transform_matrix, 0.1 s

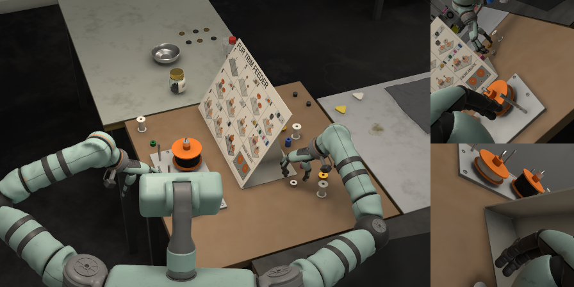R 655 -293 48, 0 1 -100, 35 94 1, 44, tips 12 11 104, 18 67 105, 4 67 106. L 501 140 132, 0 0 -100, -45 89 0, 81, tips 13 11 103, 18 -89 104, 4 -89 106. Base. Camera -699 -111 1428, 73 3 -68, 4 -100 0
right matrix: -0.935 0.354 -0.002 0.655 0.354 0.935 0.007 -0.293 0.004 0.006 -1.000 0.048; gripper: 0.044; thumb: 0.012 0.011 0.104; index: 0.018 0.067 0.105; middle: 0.004 0.067 0.106
left matrix: -0.892 -0.452 -0.003 0.501 -0.452 0.892 0.000 0.140 0.002 0.001 -1.000 0.132; gripper: 0.081; thumb: 0.013 0.011 0.103; index: 0.018 -0.089 0.104; middle: 0.004 -0.089 0.106
base: 0.000 0.000 0.000

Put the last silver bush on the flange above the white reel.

right matrix: -0.934 0.357 0.002 0.656 0.357 0.934 0.002 -0.293 -0.001 0.003 -1.000 0.037; thumb: 0.012 0.010 0.104; index: 0.018 0.068 0.106
left matrix: -0.892 -0.452 -0.003 0.501 -0.452 0.892 0.000 0.140 0.003 0.001 -1.000 0.132; middle: 0.004 -0.090 0.106
base: 0.000 0.000 0.001
